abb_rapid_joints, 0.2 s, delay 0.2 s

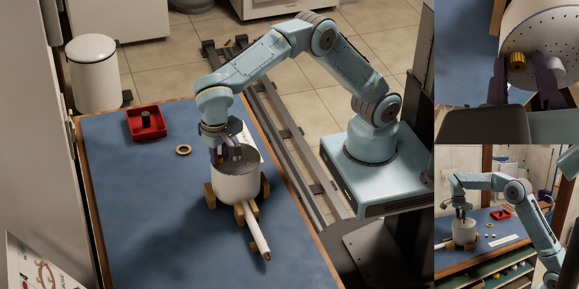R joints -17 34 10 68 -33 93 59, 597 222 1036, 0 1 -100, -87 -49 -1, 27. Torso joints 427. Camera 911 1550 2172, -18 -76 -62, -97 26 -3
MoveAbsJ [-16.7,33.6,10.0,68.4,-33.3,93.3,59.3], vmax, fine, tool0;
g_MoveTo 26.6;
Set_torso [427.3];

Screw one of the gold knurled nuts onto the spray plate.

MoveAbsJ [-11.8,33.6,20.2,70.0,-38.9,93.2,14.6], vmax, fine, tool0;
